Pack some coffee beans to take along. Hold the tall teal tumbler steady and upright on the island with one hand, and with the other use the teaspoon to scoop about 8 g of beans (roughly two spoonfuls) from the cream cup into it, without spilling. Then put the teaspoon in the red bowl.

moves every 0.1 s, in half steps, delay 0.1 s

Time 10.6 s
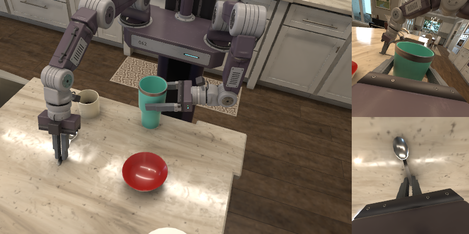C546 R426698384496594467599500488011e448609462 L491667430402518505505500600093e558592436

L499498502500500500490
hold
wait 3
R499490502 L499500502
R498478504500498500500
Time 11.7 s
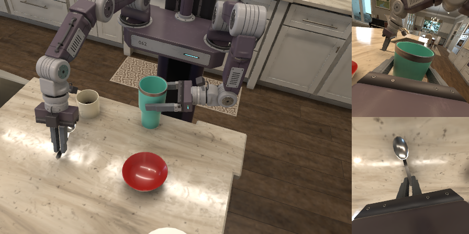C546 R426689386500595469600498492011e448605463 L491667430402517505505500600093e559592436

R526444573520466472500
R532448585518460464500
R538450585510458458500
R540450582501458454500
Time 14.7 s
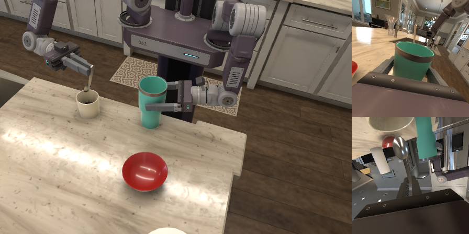C546 R445645432582496442558500582011e418594491 L491667430402518505505500600093e559592436

R502516501
R502536501
R502556501502500501500
R502570501
R502570501
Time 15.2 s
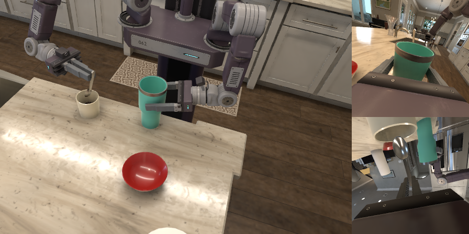C546 R446652432582496442558499582011e416600490 L491667430402518505505500600093e559592436

R502560501
R501544503
R501534503501500503500
R501526503504500506500
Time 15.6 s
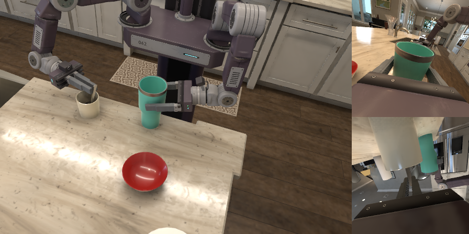C546 R446665432582497443557499582011e414611488 L491667430402518505505499600093e559592436

R502520501507500510500
R503516499510502516500
R504512500515500520500
R504512502516500523500
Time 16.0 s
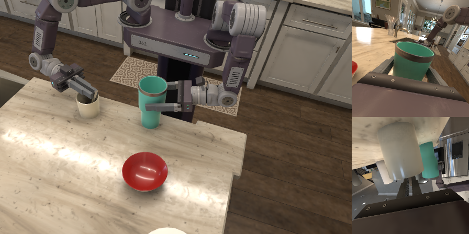C546 R446670431581505442558499581011e414611488 L491667430402518505505500600093e559592436

R501510503514500522500
R504504500517500525500
R511498494522500530500
R519494487526498538500
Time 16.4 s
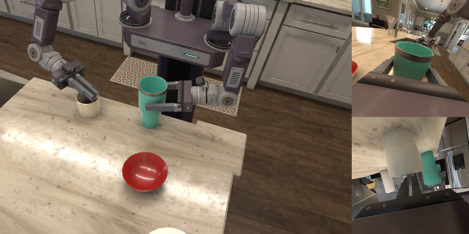C546 R447673431579525444558499581011e417600488 L491667430402517505505500600093e559592436

R525492483532498545500
R527498484534500546500
R526506487532500545500
R521508488528500539500
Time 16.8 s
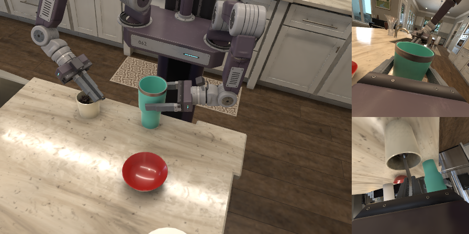C546 R451672428566559454558499581011e432580486 L491667430402517505505500600093e559592436

R518508489524500533500
R518508489522500530500
R517510488518500528500
R516510490517500525500
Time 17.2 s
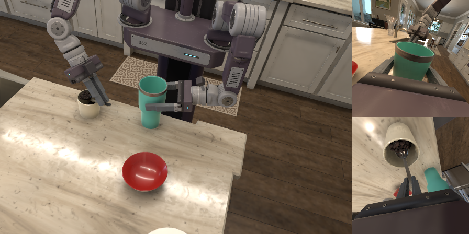C546 R456674425547582467558499581011e445572485 L491667430402517505505500600093e559592436

R511510494516500523500
R506506496512500521500
R503504497511500518500
R503504499509500513500
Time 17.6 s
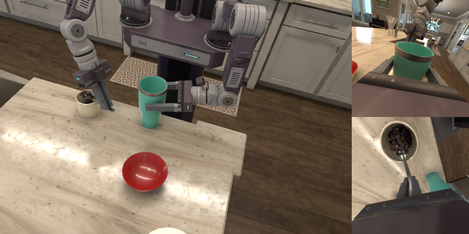C546 R458676423532592477558500582011e453570482 L491667430402517505505499600093e559592436

R502502501507500510500
hold
hold
hold
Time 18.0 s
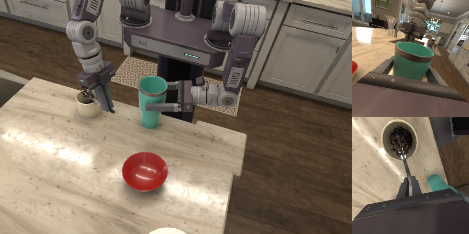C546 R459677422525595482558500582011e456571481 L491667430402517505505499600093e559592436

hold
hold
R500500504
hold
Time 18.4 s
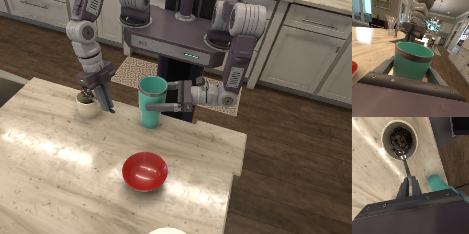C546 R459677422525595482558500582011e456571481 L491667430402517505505500600093e559592436

R498498504
hold
hold
R502490501
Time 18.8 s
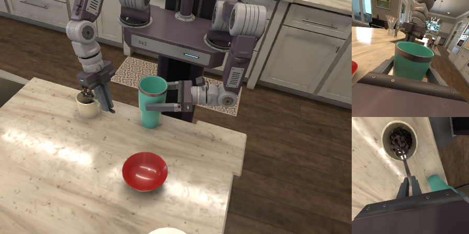C546 R458677423525595482558500582011e456571481 L491667430402517505505500600093e559592436

R506478501501502498500
R512462499
R517444497498504499500
R525424494498506499500
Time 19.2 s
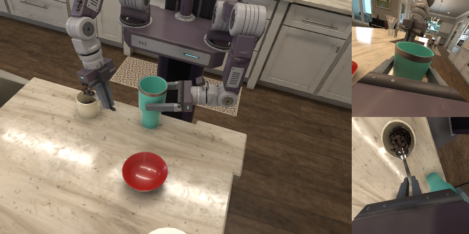C546 R460673422525595482559500581011e457569483 L491667430402517505505500600093e559592436

R534414493499506497500
R545416488497508497500
R556424484497510497500
R568440481499514497500
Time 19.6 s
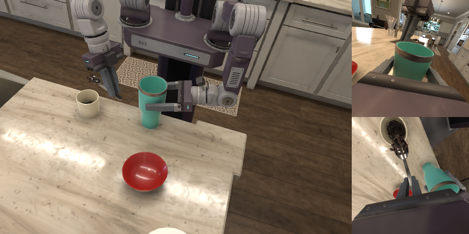C546 R467656420525594479563501578011e462562490 L491667430402517505505500600093e559592436

R579458477499516497500
R589478473499518497500
R595492471499520497500
R597500472501522498500
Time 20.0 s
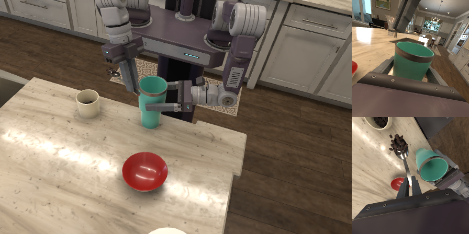C546 R483647415523594476572500570011e470561491 L491667430402517505505500600093e558592436

R594504473499522497500
R582506478500518496500
R567504484499514493500
R544500490500510487500
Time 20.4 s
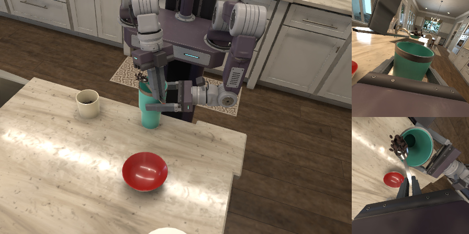C546 R503648409520594473581499558011e479564487 L491667430402517505505500600093e558592436

R526498496500506480500
R511494501503502470500
R500490504502500461500
R495486506503500451500
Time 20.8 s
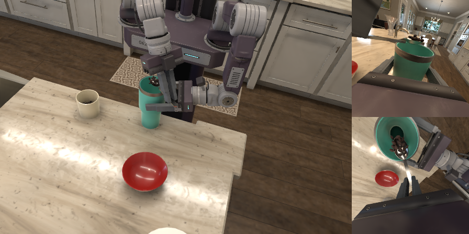C546 R510647407532591472583487554011e479565486 L491667430402517505505500600093e558592436

R493484506503500444500
R491482505503500440500
R489480504501500439500
R489480504502500442500
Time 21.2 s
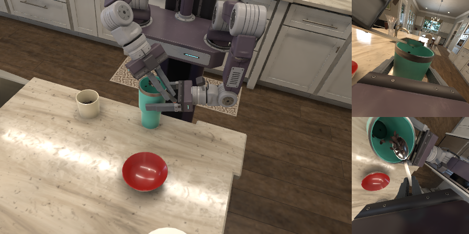C546 R509645408564573475572455553011e469567483 L491667430402518505505500600093e559592436

R489480504502500448500
R489476504499500458500
R488470503499500469500
R476466509494498480500
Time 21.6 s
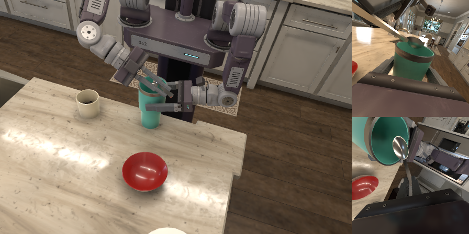C546 R507640408586544475551431552011e460574477 L491667430402518505505499600093e559592436

R463464514488498488500
R441466519479500493500
R422474526469500495500
R405488534462500496500
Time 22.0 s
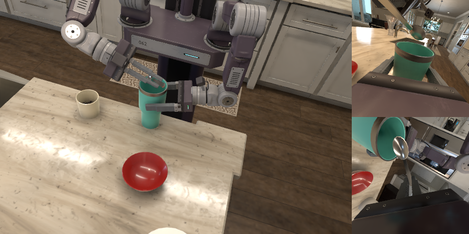C546 R499633410590532472543431559011e454574478 L491667430402517505505500600093e559592436

R397504538457500498500
R396520540456502500500
R400530540455506502500
R407534541455510502500
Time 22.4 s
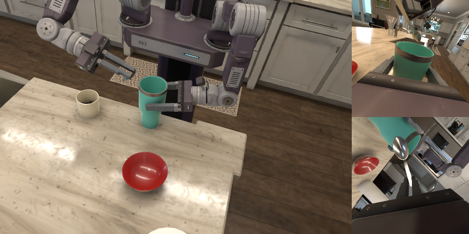C546 R477633417591520463542451576011e441576482 L491667430402518505505500600093e559592436

R412534543455512502500
R417532541456512504500
R423530539458514505500
R436526534465512504500
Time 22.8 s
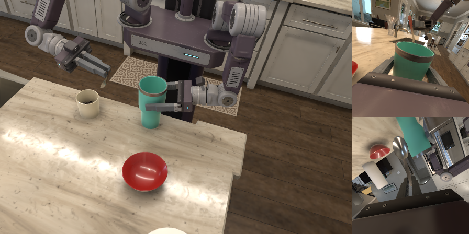C546 R458640426587507450550478584011e427585486 L491667430402518505505500600093e559592436

R452520529472510503500
R469514519481508502500
R482508511488506501500
R492504507
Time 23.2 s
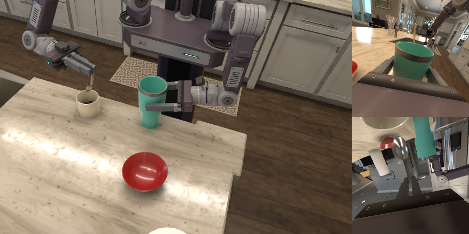C546 R447645431582497443557497582011e418593490 L491667430402518505505500600093e559592436

hold
hold
R502498501
R502500501
R502516501
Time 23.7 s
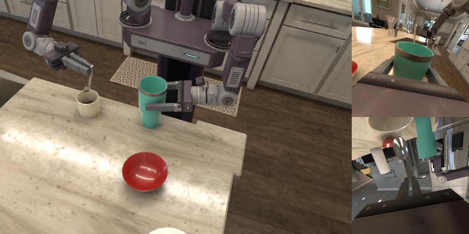C546 R445645432582496442558499582011e418594491 L491667430402518505505500600093e559592436

R502534501
R502556501498500499500
R501570503
R501570503
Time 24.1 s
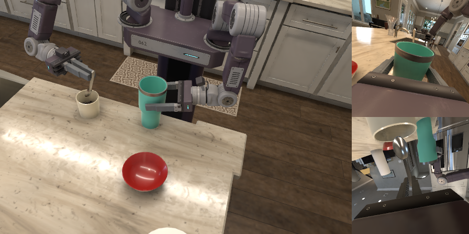C546 R446652432582496443557499582011e416600489 L491667430402518505505500600093e559592436

R500560500501502498500
R502544501
R502532501502500501500
R502526501504500506500
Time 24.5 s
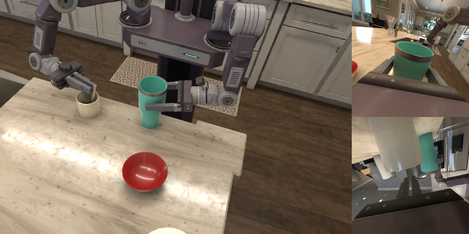C546 R446665432581494442558499582011e414613488 L491667430402518505505500600093e559592436

R504522502506500511500
R504516502511500518500
R504512500516500523500
R502510501516500523500
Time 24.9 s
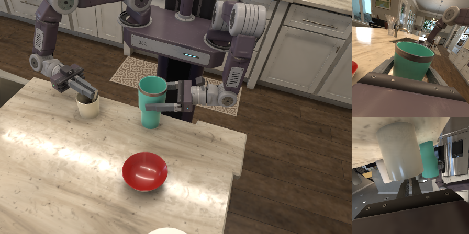C546 R446671432581503442558499581011e414611488 L491667430402518505505500600093e559592436

R501510503516500523500
R504506500519500526500
R511498494522500530500
R521492488526498538500
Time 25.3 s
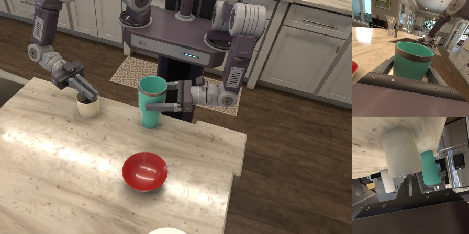C546 R447673431579525444558499581011e417600488 L491667430402517505505500600093e559592436

R527492484532498545500
R527498484533500548500
R524506487534500546500
R521508488528500539500
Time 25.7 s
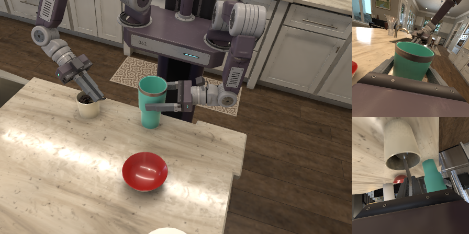C546 R451672428566559453558499581011e432580487 L491667430402517505505500600093e559592436

R517508486524500533500
R518508489522500530500
R518510489518500528500
R515510491517500525500
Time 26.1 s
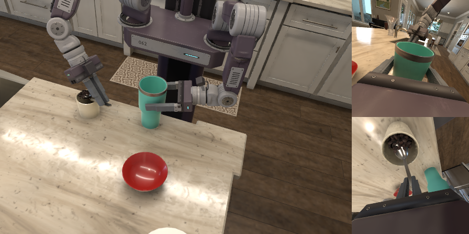C546 R456674425547582467558499581011e445572485 L491667430402517505505500600093e559592436

R511508494516500523500
R507506494514500522500
R503504497511500518500
R502504501509500513500
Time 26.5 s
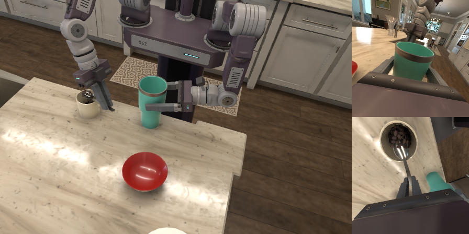C546 R458676423532592477558500581011e454570482 L491667430402517505505500600093e559592436

R502502501505500509500
R501500503503500503500
hold
hold
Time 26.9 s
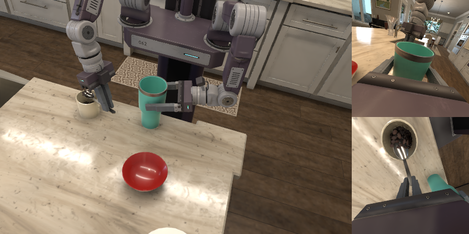C546 R459677422525595482558500581011e456571481 L491667430402517505505500600093e559592436

hold
hold
hold
R504492502
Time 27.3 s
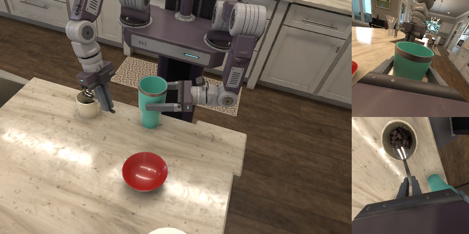C546 R459677422525595482558500581011e456571481 L491667430402517505505500600093e559592436

R506480501500502500500
R512462499
R517444497498504499500
R525424494499506497500
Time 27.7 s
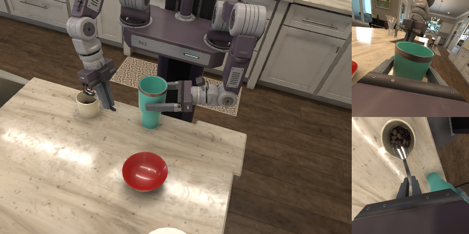C546 R460673422525595482559500581011e457569483 L491667430402517505505500600093e559592436

R532414493499506497500
R545416488497508497500
R556424484497510497500
R568440481499514497500
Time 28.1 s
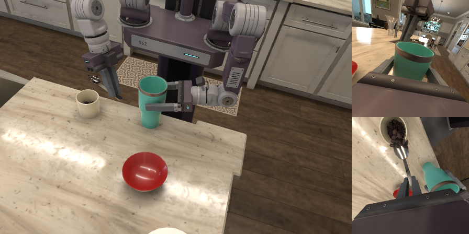C546 R467656420525594479563501578011e463562490 L491667430402517505505500600093e559592436

R579458477499516497500
R591478474499520497500
R596492473499520497500
R596500473499520497500
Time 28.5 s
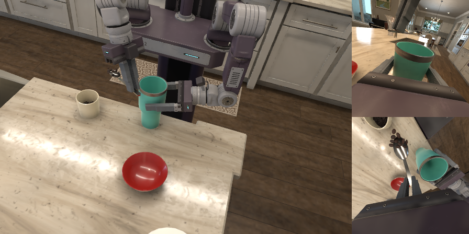C546 R484647415523594475572500569011e470561491 L491667430402517505505500600093e558592436

R593504474499520497500
R581506478500518496500
R566504482499516493500
R544502490500510487500
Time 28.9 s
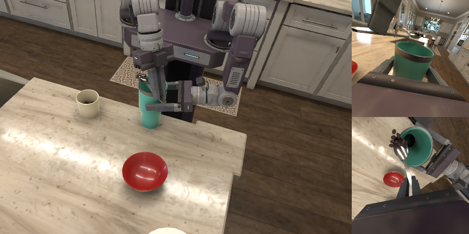C546 R503648409521594473581499558011e479563488 L491667430402517505505500600093e558592436

R526498496500506480500
R509492500503502470500
R500488504502500461500
R496486505503500451500
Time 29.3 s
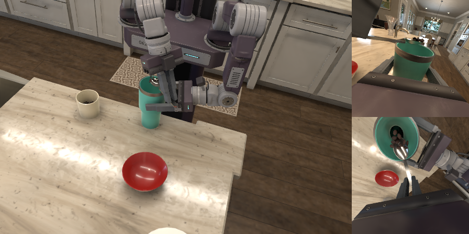C546 R510647407532591472584487553011e479565486 L491667430402517505505500600093e558592436

R493484506503500444500
R491482505503500440500
R491482505501500439500
R489482504502500442500
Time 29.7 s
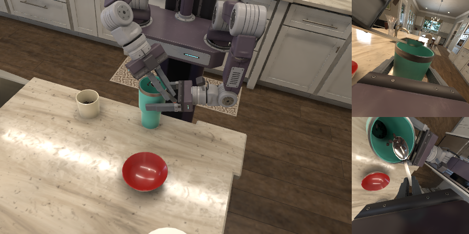C546 R509645408564573474572455553011e469567483 L491667430402518505505500600093e559592436

R489480504502500448500
R489474504501500459500
R487470505499500469500
R476466509494498480500
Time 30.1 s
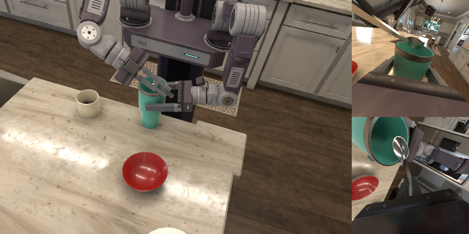C546 R507640408586545475551431552011e460574477 L491667430402518505505499600093e559592436

R461462513486498487500
R441464519477498492500
R422474526471498496500
R408490533464500497500
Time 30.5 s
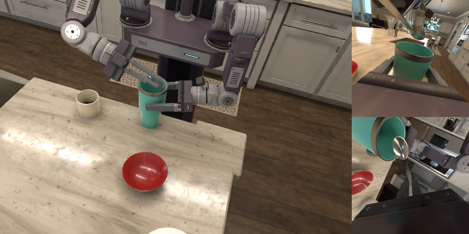C546 R499633410591532472542431559011e454574478 L491667430402517505505500600093e559592436

R397506537457502498500
R396520540454504499500
R399530542453506501500
R408534542455510502500
